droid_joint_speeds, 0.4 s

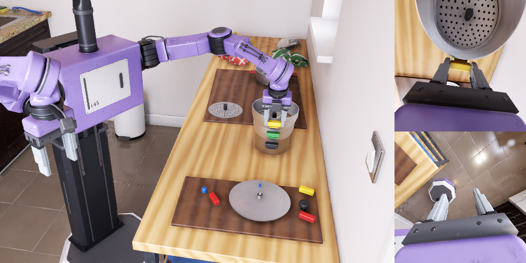R joints 161 51 30 85 85 121 -31, 481 -401 358, 0 0 -100, 8 -100 0, 60. L joints 106 45 72 70 -45 -117 1, 592 363 174, -7 16 -99, 87 50 2, 47. Torso joints 735. Base. Camera 1181 -736 871, -56 64 -52, 75 66 0

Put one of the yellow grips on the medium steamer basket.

[0.00, -0.01, 0.01, 0.00, 0.00, 0.00, 0.00, 0.36, 0.02, -0.01, -0.01, -0.01, 0.02, 0.00, 0.00, 0.60, -0.001, 0.000, 0.000, 0.000]
